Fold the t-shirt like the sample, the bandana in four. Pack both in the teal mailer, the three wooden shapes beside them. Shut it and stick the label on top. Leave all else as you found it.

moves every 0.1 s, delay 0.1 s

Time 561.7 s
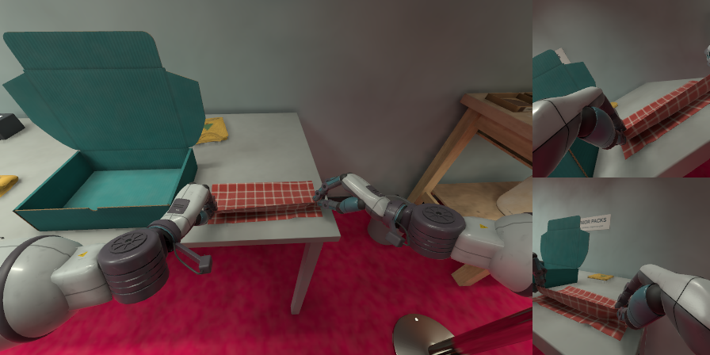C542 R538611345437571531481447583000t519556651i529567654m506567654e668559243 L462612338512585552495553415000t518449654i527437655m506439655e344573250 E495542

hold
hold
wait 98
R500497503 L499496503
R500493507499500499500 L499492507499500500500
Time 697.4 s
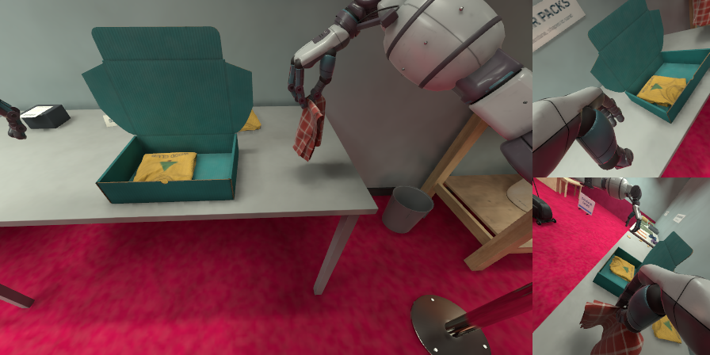C542 R527556389500600500400500496000t520552651i528569655m505565653e618546315 L345564351500600500466500406059t521482653i530402655m506402655e330538218 E495542

hold
hold
hold
hold
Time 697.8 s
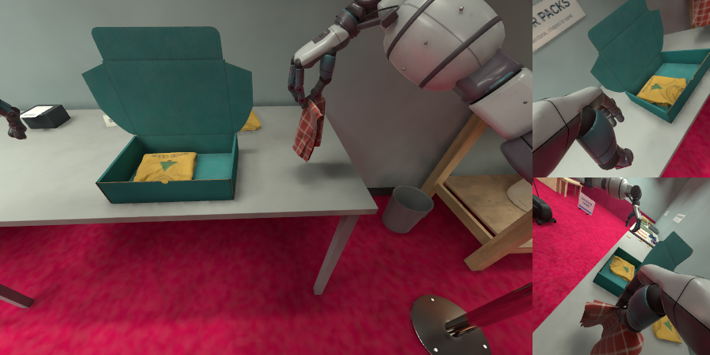C542 R527556389500600500400500496000t520552651i528569655m505565653e618546315 L345564351500600500466500406059t521482653i530402655m506402655e330538218 E495542

R490498501
R478496501500501499500e488493508
R465495501e481490512
R457494501500501499500
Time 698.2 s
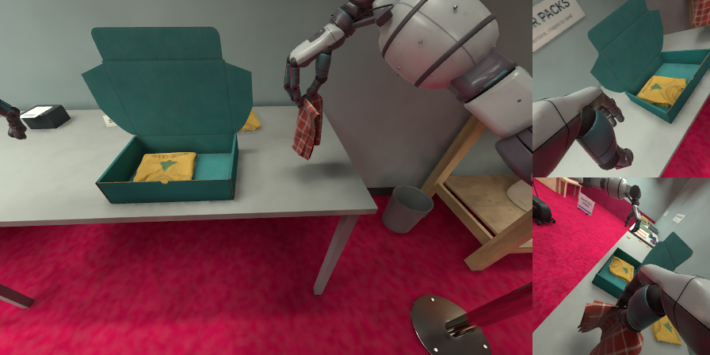C542 R521555389501600500400501497000t520552651i528569655m505565653e613544317 L345564350500600500466500406059t521482653i530402655m506402655e329538218 E495542

R453494501500502499500
R453494502500502499500
R454494502501502499500
R454496501501502499500e469491513
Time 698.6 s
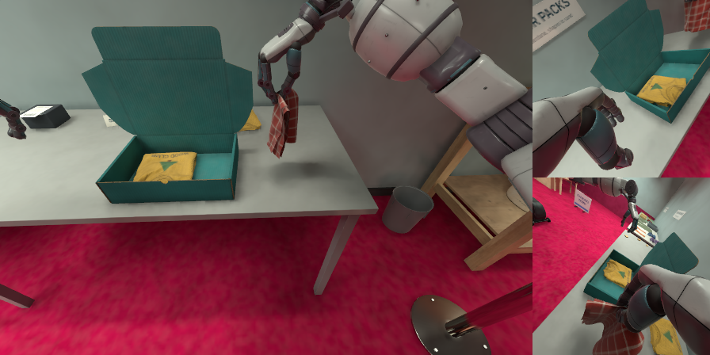C542 R503552390502600499400502499000t520552651i528569655m505565653e600541324 L345564351500600500466500406059t521482653i530402655m506402655e330538218 E495542

R453497500501502499500e469490512
R453497500501502499500e468491511
R454498500e464493512
R454498500500501499500e463493510
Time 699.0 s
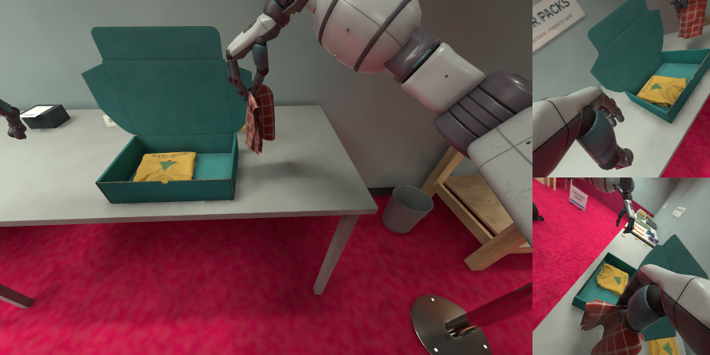C542 R483551390505600500400505502000t520552651i528569655m505565653e586537329 L345564350500600500466500406059t521482653i530402655m506402655e330538218 E495542

R454499500e464494508
R453500499501501501500e466494507
R453501499
R454501499
